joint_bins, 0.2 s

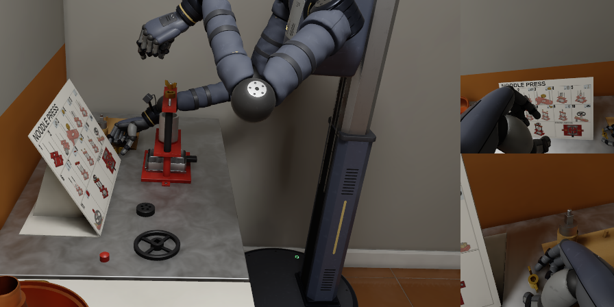R joints 16 6 -21 65 3 -25 66, 627 -98 16, 33 58 -74, 87 -49 0, 24, tips 15 20 124, 15 74 126, 7 44 74, -10 40 66, -21 39 60. L joints 51 40 -38 130 40 -102 87, 508 142 403, 16 -39 -91, -93 -38 0, 18, tips 15 -24 124, 15 -70 125, 6 -43 74, -10 -40 66, -22 -39 59. Torso joints 786. Base. Camera 456 1421 738, -12 -90 -42, -99 9 9

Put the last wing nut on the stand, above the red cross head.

128 128 128 128 128 128 128 44 128 131 128 128 122 128 128 128 128 128 128 128 128 128 128 128 128 128 128 128 128 128 48 128 128 128 128 128 128 128 128 128 128 128 128 128 128 128 128 128 128 128
